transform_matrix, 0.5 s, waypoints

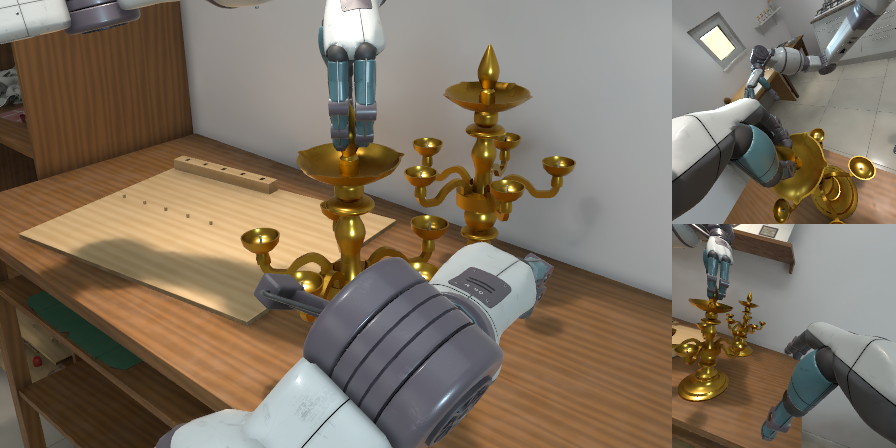R 603 -498 277, 29 43 -86, 88 23 41, 119, tips 21 -14 152, 30 130 154, 6 130 155. L 692 -170 369, -1 -3 -100, 41 91 -3, 21, tips 24 -36 153, 34 -79 155, 9 -77 154. Base. Camera 236 -939 664, 44 79 -42, 86 -50 -3
right matrix: -0.375 0.882 0.287 0.603 0.873 0.232 0.429 -0.498 0.312 0.411 -0.857 0.277; gripper: 0.119; thumb: 0.021 -0.014 0.152; index: 0.030 0.130 0.154; middle: 0.006 0.130 0.155
left matrix: -0.914 0.405 -0.009 0.692 0.405 0.914 -0.027 -0.170 -0.003 -0.028 -1.000 0.369; gripper: 0.021; thumb: 0.024 -0.036 0.153; index: 0.034 -0.079 0.155; middle: 0.009 -0.077 0.154
base: 0.000 0.000 0.000

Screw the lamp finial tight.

right matrix: -0.375 0.881 0.287 0.603 0.873 0.232 0.429 -0.498 0.312 0.412 -0.856 0.277
left matrix: -0.610 0.792 -0.019 0.692 0.793 0.610 -0.015 -0.169 -0.001 -0.024 -1.000 0.369; gripper: 0.004; thumb: 0.022 -0.060 0.145; index: 0.032 -0.064 0.150; middle: 0.009 -0.067 0.150
